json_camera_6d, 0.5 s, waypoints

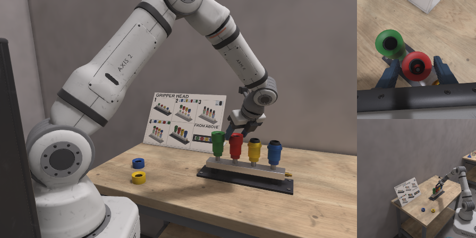R 210 58 875, -19 63 75, 94 -10 32, 60. Camera 432, -2 -97 -23
{"arm": {"position": [0.210, 0.058, 0.875], "rotation": [-0.275, -0.772, 0.573, 0.942, -0.098, 0.321], "gripper": 0.060}}

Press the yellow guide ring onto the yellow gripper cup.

{"arm": {"position": [0.155, 0.028, 0.850], "rotation": [-0.316, -0.765, 0.561, 0.924, -0.114, 0.364], "gripper": 0.064}}
